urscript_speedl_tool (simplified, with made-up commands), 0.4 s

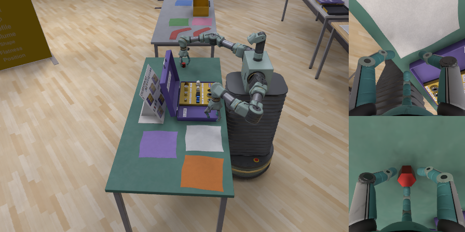R 43 1318 2282, 0 100 -1, 45 -1 -89, 51, tips 0 -33 146, 29 17 146, -29 17 147. L 232 1223 1383, 0 100 0, -100 0 8, 59, tips 0 37 147, 33 -19 146, -33 -19 146. Base. Camera 1354, -2 66 75, 100 4 0

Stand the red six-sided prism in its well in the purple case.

right: speedl(in_tool([0.001, 0.002, 0.001, 0.00, 0.00, 0.00]), a=5)
right: rq_move(163)
right: set_thumb([0.000, 0.000, 0.000])
right: set_index([0.000, 0.000, 0.000])
right: set_middle([0.000, 0.000, 0.000])
left: speedl(in_tool([0.000, 0.000, 0.000, 0.00, 0.00, 0.00]), a=5)
left: rq_move(148)
left: set_thumb([0.000, 0.000, 0.000])
left: set_index([0.000, 0.000, 0.000])
left: set_middle([0.000, 0.000, 0.000])
set_base([0.000, 0.000, 0.000])
